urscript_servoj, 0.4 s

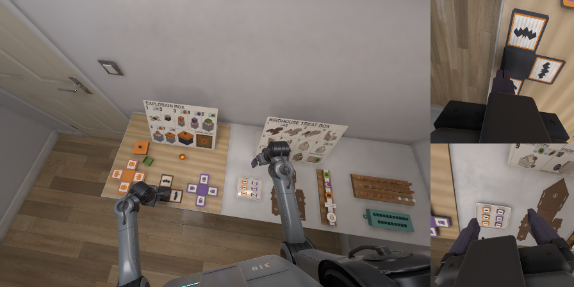R joints -12 -1 7 111 2 -99 -10, 359 -294 202, 0 0 -100, 0 -100 0, 94. L joints -12 6 10 92 -52 -84 114, 306 293 93, -10 4 -99, 94 -33 -11, 1. Torso joints 763. Base. Camera 215 -11 990, 36 -7 -93, -20 -98 0
servoj([-0.2074, -0.0222, 0.1303, 1.9291, 0.0409, -1.7212, -0.1724]) # right
rq_move(0) # right
servoj([-0.2087, 0.1027, 0.1741, 1.6075, -0.9163, -1.4736, 1.9871]) # left
rq_move(253) # left
set_torso([0.763])
set_base([0.000, 0.000, 0.0000])

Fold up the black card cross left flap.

servoj([-0.2042, -0.0205, 0.1294, 1.9293, 0.0410, -1.7228, -0.1713]) # right
servoj([-0.4950, 0.3242, 0.1086, 1.7880, -0.7391, -0.9402, 1.9139]) # left
rq_move(255) # left
set_base([0.000, 0.000, -0.0005])
